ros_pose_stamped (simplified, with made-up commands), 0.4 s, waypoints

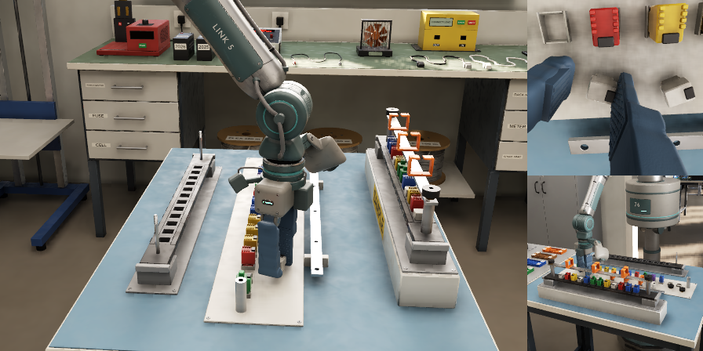R 704 28 17, 0 0 -100, 17 99 0, 36. Base. Camera 874 -800 504, -22 90 -38, 97 24 1
pose: {position: {x: 0.7038, y: 0.0281, z: 0.0165}, orientation: {x: -0.085, y: -0.996, z: -0.001, w: 0.002}}
gripper: {position: 0.0362}
base: {forward: 0.0000, left: 0.0000, turn_left: 0.000}

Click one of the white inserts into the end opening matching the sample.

pose: {position: {x: 0.7041, y: 0.0274, z: 0.0167}, orientation: {x: -0.085, y: -0.996, z: -0.001, w: 0.001}}
gripper: {position: 0.0002}
base: {forward: 0.0000, left: -0.0001, turn_left: 0.000}
